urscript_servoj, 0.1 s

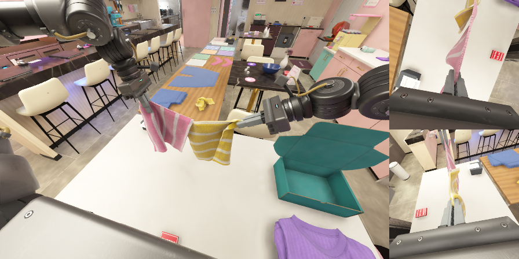R joints 113 42 -104 120 -25 19 -84, 469 -43 392, 1 82 -57, 100 -2 0, 3. L joints 135 47 -119 111 -70 37 70, 474 291 382, 0 -26 -97, -100 -7 2, 3. Torso joints 756. Base. Head 15 45. Camera 129 21 675, 68 18 -71, 26 -97 0
servoj([1.9719, 0.7292, -1.8224, 2.0906, -0.4363, 0.3242, -1.4682]) # right
rq_move(248) # right
servoj([2.3572, 0.8217, -2.0709, 1.9349, -1.2204, 0.6399, 1.2239]) # left
rq_move(248) # left
set_torso([0.756])
set_base([0.000, 0.000, 0.0000])
set_head([0.2642, 0.7852])

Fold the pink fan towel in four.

servoj([1.9720, 0.7293, -1.8224, 2.0904, -0.4360, 0.3251, -1.4705]) # right
rq_move(255) # right
servoj([2.3574, 0.8216, -2.0714, 1.9340, -1.2209, 0.6416, 1.2210]) # left
rq_move(255) # left
set_base([0.000, 0.000, 0.0001])
